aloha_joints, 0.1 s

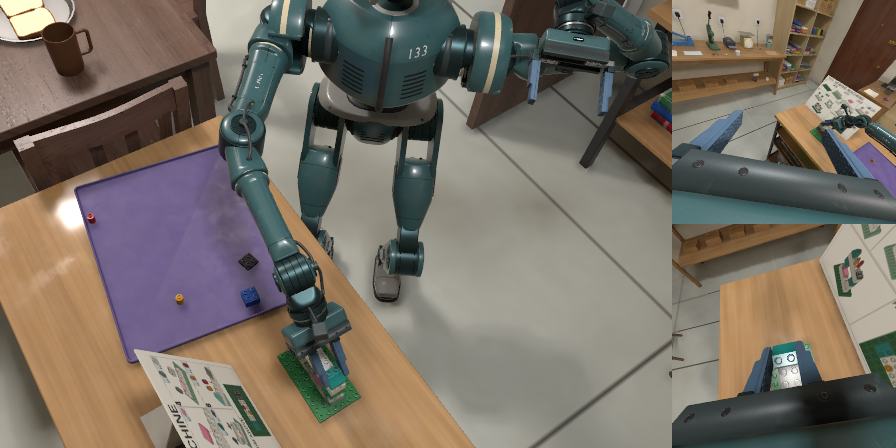R joints 88 8 -97 41 -77 43 -12, 726 -23 111, 50 43 -75, 65 -76 0, 30. L joints 39 96 29 137 -85 83 50, 327 311 466, 93 -4 -36, -4 -100 2, 110. Torso joints 335. Base. Camera 1192 -32 1264, -57 -2 -82, -12 99 6
[0.677, 1.681, 0.508, 2.385, -1.489, 1.455, 0.864, 1.00, 1.543, 0.147, -1.699, 0.715, -1.350, 0.755, -0.202, 0.28, 0.335, 0.000, 0.000, 0.000]

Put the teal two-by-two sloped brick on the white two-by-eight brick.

[0.677, 1.682, 0.508, 2.385, -1.488, 1.454, 0.865, 1.00, 1.537, 0.148, -1.700, 0.715, -1.352, 0.748, -0.203, 0.00, 0.335, 0.000, 0.000, 0.000]
